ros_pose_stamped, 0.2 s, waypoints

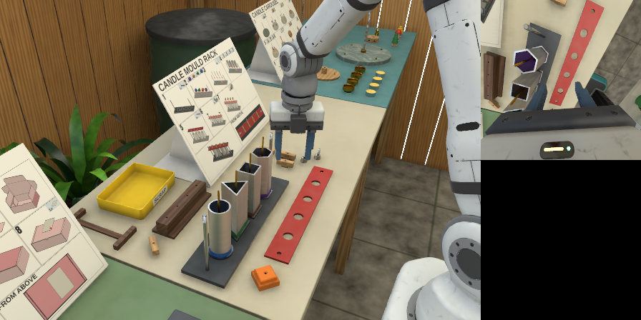R 460 -255 167, -1 0 -100, -86 -51 1, 56. Base. Camera 150 509 686, 42 -72 -55, -86 -51 1
pose: {position: {x: 0.4595, y: -0.2548, z: 0.1666}, orientation: {x: 0.869, y: -0.495, z: -0.003, w: 0.001}}
gripper: {position: 0.0556}
base: {forward: 0.0000, left: 0.0000, turn_left: 0.000}

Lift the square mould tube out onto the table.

pose: {position: {x: 0.4816, y: -0.2376, z: 0.1945}, orientation: {x: 0.936, y: -0.353, z: -0.003, w: 0.002}}
base: {forward: -0.0001, left: 0.0000, turn_left: 0.000}
